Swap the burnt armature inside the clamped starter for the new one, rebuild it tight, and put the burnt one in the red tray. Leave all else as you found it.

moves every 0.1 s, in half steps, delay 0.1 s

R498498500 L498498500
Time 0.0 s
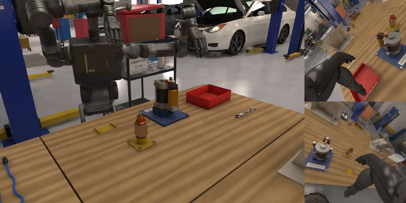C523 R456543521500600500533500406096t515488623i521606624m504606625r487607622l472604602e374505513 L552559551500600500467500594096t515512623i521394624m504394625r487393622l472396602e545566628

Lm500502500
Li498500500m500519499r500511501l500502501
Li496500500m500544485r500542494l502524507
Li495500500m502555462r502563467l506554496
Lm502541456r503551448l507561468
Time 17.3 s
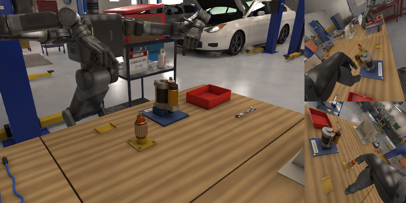C523 R448558467500600500597500476093t515493624i523601625m506601626r490540566l479539560e346517465 L538556541473596491532517593010t515471625i515436625m506456574r490460566l479461560e539537634

L445504441496536485500e510452435
Re502500500 L453504450499532484500e505450440
L460504459501528484500e501450445
L467500466501524484500e497450455
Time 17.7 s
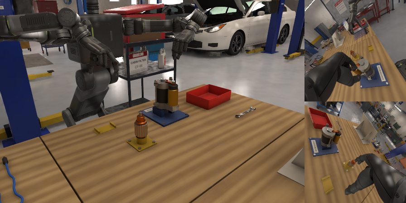C523 R448559467500600500597500476093t515493624i523601625m506601626r490540566l479539560e346517465 L525558525482598496561514578010t515471625i515436625m506456574r490460566l479461560e541528619

L474506474501522484500e496452459
L481504479500518486500e493458467
L488500484500514488500e492462472
R499500504 L491502491502512488500e492466474
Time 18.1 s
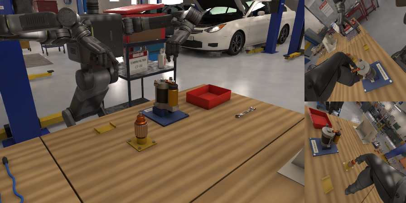C523 R448558467500600500597500476093t515493624i523601625m506601626r490540566l479539560e346516466 L520559519493600499574506567010t515471625i515436625m506456574r490460566l479461560e540518610

L493502495502510490500e493474481
L495496495501506494500e495484491
hold
L500498502500502498500
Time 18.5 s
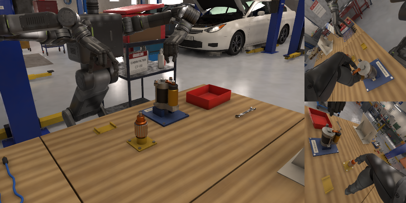C523 R448559467500600500597500476093t515493624i523601625m506601626r490540566l479539560e346517466 L519560517499600500578501562010t515471625i515436625m506456574r490460566l479461560e539512606

hold
hold
L500498502
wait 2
L501498504
L501500506
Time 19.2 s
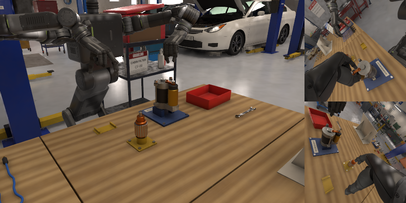C523 R448559467500600500597500476093t515493624i523601625m506601626r490540566l479539560e346517466 L519560517500600500579500561010t515471625i515436625m506456574r490460566l479461560e539512605

hold
hold
hold
L499524504498498500500
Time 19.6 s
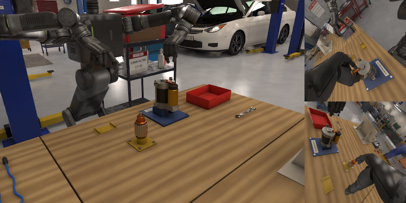C523 R448559467500600500597500476093t515493624i523601625m506601626r490540566l479539560e346516466 L519560517500600500579500561010t515471625i515436625m506456574r490460566l479461560e539512606

L499548504498496500500e503516505
L501560504500496502500
L502552502500496502500
L500544502
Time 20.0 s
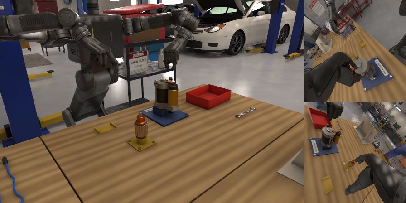C523 R447559467500600501597500476093t515493624i523601625m506601626r490540566l479539560e346518465 L519568517500600500578500563010t515471625i515436625m506456574r490460566l479461560e539515607

L500540502
L500536502
L500534502
L499520504
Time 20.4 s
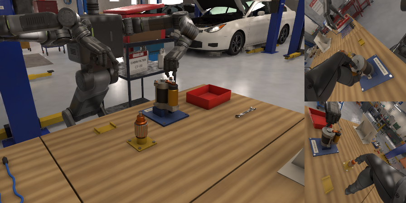C523 R448559467500600500597500476093t515493624i523601625m506601626r490540566l479539560e346518465 L519578517499600500577501564010t515471625i515436625m506456574r490460566l479461560e540520606

Lt500496500i500503500
Lt500493500i500505500
Li500505500
Lt500494500i500505500
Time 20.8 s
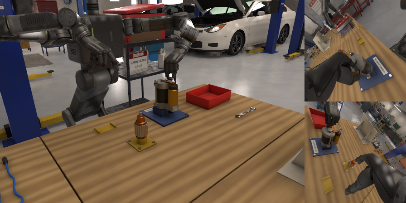C523 R448559467500600500597500476093t515493624i523601625m506601626r490540566l479539560e346518465 L519580517499600500577501564006t515468625i516438626m506456574r490460566l479461560e540522607

Lt500497499i500503499
Lt501492497i501508497m500500498r500500499l500499499
Lt501487495i502513495m500500497r500500497l501500497
Lt501485495i502514495m500500497l501500497
Lm500500497r500500497l501500497
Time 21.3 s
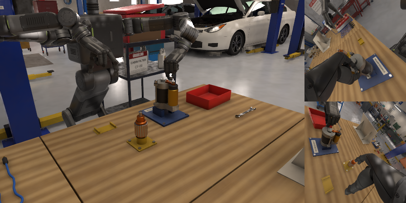C523 R448559467500600500597500476093t515493624i523601625m506601626r490540566l479539560e346518465 L519580517499600500577501564001t515465624i516441625m506456572r490460564l479461558e540522607

Lm500500497r500500497l501500497
Lm500500497r500500497
Lt502486495m500500497r500500497l500500498
hold
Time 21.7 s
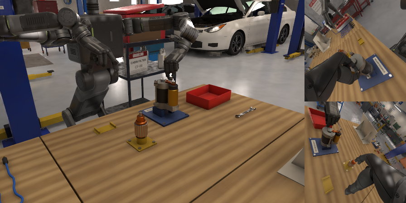C523 R448559467500600500597500476093t515493624i523601625m506601626r490540566l479539560e346518465 L519580517499600500577501564001t515464624i516442625m506456569r491460561l480461555e540522607

L500498502500494500500m500500497r500499497l500499498e499490506
L500498502500466498500e501476522
L500498502500436498500m500500497l500499498
L500498502498422500500m500500497r499499499l500499499e496452538
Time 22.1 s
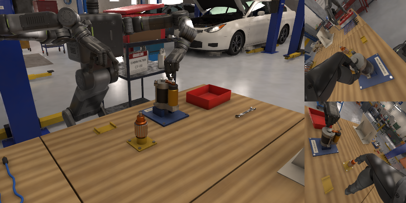C523 R448558467500600500597500476093t515493624i523601625m506601626r490540566l479539560e346516466 L519580517500600500570500571001t515464624i516442625m507456566r491459558l479460553e540519608

L500496502498424500500e488430522
L498496502498448502500e487438506
L498496502500478502500m500499499r500499499l500499499
hold
